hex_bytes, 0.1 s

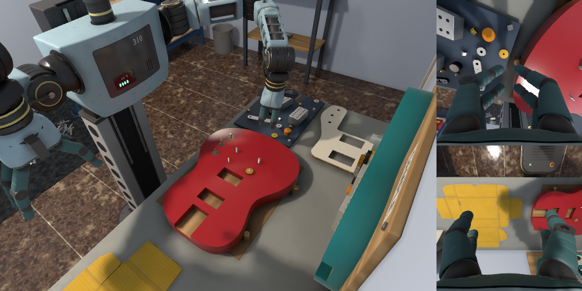R -305 363 298, 0 100 0, 60 0 80, 112, tips 19 -66 131, 19 66 131, -19 66 131, -19 -66 131. L 122 598 703, -8 100 2, -33 0 -94, 16, tips 19 16 131, 19 -17 131, -19 -16 131, -19 16 131. Base. Camera 684, -5 71 71, 100 7 0

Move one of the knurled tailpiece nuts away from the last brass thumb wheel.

80080080080080080000080080080080080080080080080080080080084C7918597ED7F8703DB7800800800800800800800800800800800800800800800
